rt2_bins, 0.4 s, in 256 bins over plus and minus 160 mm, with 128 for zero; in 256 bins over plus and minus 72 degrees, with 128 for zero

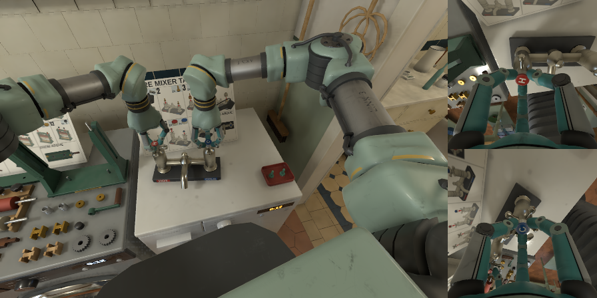R 525 -147 1021, 1 0 -100, -96 28 0, 18, tips 0 -16 147, 15 8 146, -15 9 146. L 585 23 1020, 0 0 -100, 16 -99 0, 18, tips 0 17 146, 14 -9 146, -15 -8 146. Base. Head -22 49. Camera 101 -31 1485, 61 -25 -75, -38 -93 0

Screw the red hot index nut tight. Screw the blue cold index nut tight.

0 128 127 128 128 128 44 249 128 128 128 128 128 128 128 128 128 128 128 128 128 128 45 249 128 128 128 128 128 128 128 128 128 128 128 128 128 128
